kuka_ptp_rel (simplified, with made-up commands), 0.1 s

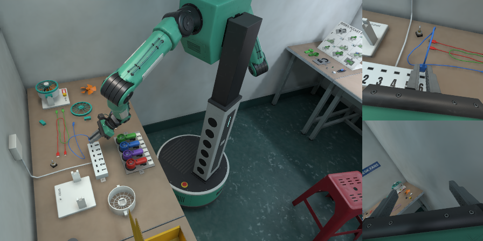R joints -36 4 37 127 104 -61 120, 352 -345 347, 83 55 -7, 51 -80 -30, 110. L joints -25 72 -42 102 -16 -71 -36, 249 652 91, 33 74 -59, 91 -41 -1, 14. Torso joints 846. Base. Camera -608 1101 1126, 42 -59 -69, -76 -64 9

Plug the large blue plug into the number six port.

L: PTP_REL {A1 0.04, A2 -0.50, A3 -0.23, A4 -0.58, A5 -1.10, A6 0.13, A7 0.13}
L: GRIP(0.1)
